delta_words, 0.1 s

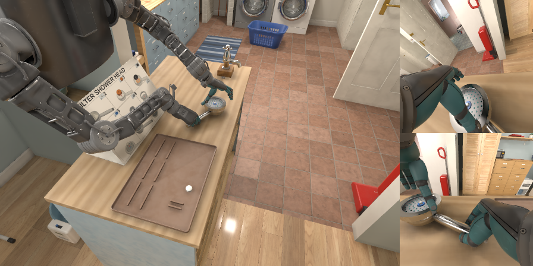R -21 768 882, 30 86 41, 81 0 -59, 9, tips 16 29 124, 15 62 124, 6 45 63, -10 43 56. L 92 719 978, 0 100 0, -94 0 -34, 96, tips 21 37 109, 21 -118 116, 4 -119 117, -13 -119 114. Base. Camera 784, 0 69 72, 100 0 0

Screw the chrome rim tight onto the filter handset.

R right 0 close 9t502514496i503485495m500500500r500500500 L left 18 down 3 near 2 tipaway 0t494489507i500499499m500500500
